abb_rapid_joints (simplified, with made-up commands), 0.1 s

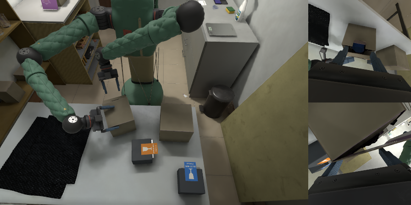R joints 90 38 -100 85 -21 69 -69, 799 -50 906, -44 81 -39, -88 -30 37, 110. L joints 120 11 -115 123 -106 82 -49, 631 -87 936, 58 20 -79, -32 95 0, 67. Torso joints 542. Base. Camera 1210 181 1657, -57 -1 -82, -4 100 1
T_ROB_R: MoveAbsJ [89.6,38.5,-99.6,85.4,-21.0,69.1,-68.9], v10, fine, tool0;
T_ROB_R: g_MoveTo 110.0;
T_ROB_L: MoveAbsJ [120.1,10.6,-115.1,122.7,-105.6,82.4,-49.2], v10, fine, tool0;
T_ROB_L: g_MoveTo 66.7;
Set_torso [542.4];
Set_base [0.0,0.0,0.0];

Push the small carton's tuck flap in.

T_ROB_R: MoveAbsJ [89.4,38.7,-99.5,85.8,-21.3,68.6,-69.2], v40, fine, tool0;
